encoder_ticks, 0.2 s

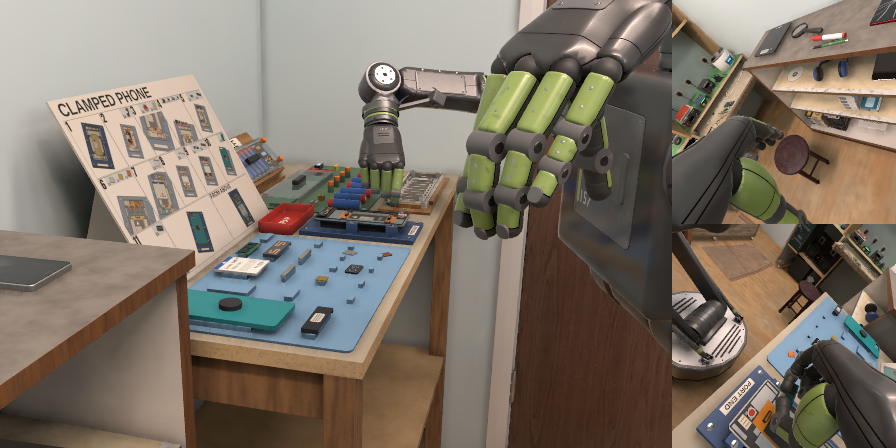R joints 115 98 -111 107 123 -89 -75, 293 -406 58, -4 -2 -100, 5 100 -2, 0, tips 18 35 106, 19 55 107, 7 45 64, -10 41 58, -22 41 52. L joints 168 80 -115 130 95 -115 73, 295 369 277, 0 1 -100, -83 -55 -1, 96, tips 15 12 123, 21 -106 124, 4 -106 125, -13 -107 122, -28 -104 102. Torso joints 287. Base. Camera 439 792 388, -4 -96 -29, -100 4 1
3362,3164,789,3266,3452,1036,1192,0,18,35,106,19,55,107,7,45,64,-10,41,58,-22,41,52,3963,2960,735,3523,3124,737,2879,96,15,12,123,21,-106,124,4,-106,125,-13,-107,122,-28,-104,102,287,0,0,2048

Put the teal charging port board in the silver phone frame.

3395,3277,783,3326,3398,1085,1290,0,18,39,104,20,52,106,7,44,65,-10,41,58,-21,41,53,3964,2959,735,3522,3125,737,2879,96,15,12,123,21,-106,124,4,-106,125,-13,-107,122,-28,-104,102,286,0,0,2048
